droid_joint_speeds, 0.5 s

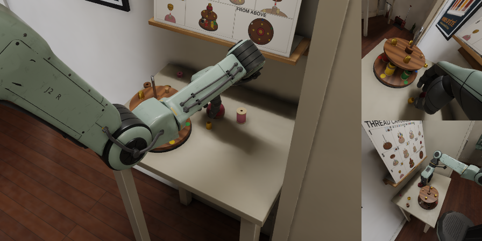R joints 2 18 78 37 -92 -83, 580 106 77, 1 1 -100, 11 99 1, 27, tips 19 33 148, 31 79 150, 8 79 150, -13 49 80. Torso joints 787. Camera 41 -454 800, 44 56 -70, 73 -67 -8

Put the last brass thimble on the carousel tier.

[0.00, 0.09, -0.26, -0.01, 0.00, -0.26, 0.76, 0.000, 0.000, 0.000, 0.000, 0.000, 0.000, 0.000, 0.000, 0.000, 0.000, 0.000, 0.000, 0.000]
